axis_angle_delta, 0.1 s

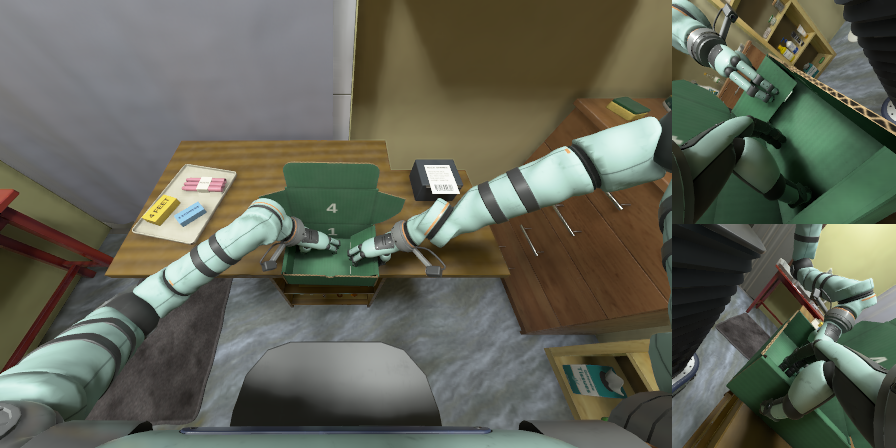R 366 -77 805, 0 11 -99, 2 99 11, 43, tips 13 11 105, 18 66 105, 4 68 105. L 411 44 774, 14 0 -99, -6 100 -1, 65, tips 11 -1 104, 17 -78 105, 4 -78 105. Base. Head 0 48. Camera 152 -1 1318, 54 0 -84, 0 -100 0

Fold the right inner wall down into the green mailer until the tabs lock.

right position: 0.1 -0.2 -0.6; rotation: -1.00 0.01 0.00 7.0; gripper: 3.4; thumb: 0.1 0.6 -0.1; index: 0.0 -0.4 -0.1; middle: 0.0 -0.4 -0.1
left position: 0.1 0.2 -0.9; rotation: 0.98 0.19 -0.03 0.7; gripper: 6.4; thumb: 0.1 0.0 0.0; index: 0.1 0.1 0.1; middle: 0.0 0.0 0.0
base: 0.0 0.0 0.0
